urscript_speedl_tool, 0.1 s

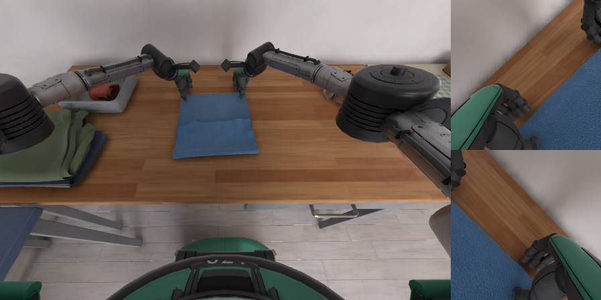R 58 446 587, -2 100 -1, -27 0 96, 40, tips 14 19 124, 21 74 125, 4 74 125, -13 75 122, -28 76 109. L -158 441 566, 3 100 0, -13 0 -99, 40, tips 14 -20 124, 21 -74 125, 4 -74 125, -13 -75 122, -28 -77 109. Base. Head 0 49. Camera 1268, 0 84 55, 100 0 0

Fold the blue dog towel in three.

speedl(in_tool([0.000, 0.001, 0.012, 0.00, 0.00, 0.00]), a=5) # right
rq_move(149) # right
set_thumb([0.000, 0.000, 0.000]) # right
set_index([0.000, 0.000, 0.000]) # right
set_middle([0.000, 0.000, 0.000]) # right
set_ring([0.000, 0.000, 0.000]) # right
set_little([0.000, 0.000, 0.000]) # right
speedl(in_tool([-0.001, -0.001, 0.011, 0.00, 0.00, 0.00]), a=5) # left
rq_move(150) # left
set_thumb([0.000, 0.000, 0.000]) # left
set_index([0.000, 0.000, 0.000]) # left
set_middle([0.000, 0.000, 0.000]) # left
set_ring([0.000, 0.000, 0.000]) # left
set_little([0.000, 0.000, 0.000]) # left
set_base([0.000, 0.000, 0.00])
set_head([0.00, 0.00])
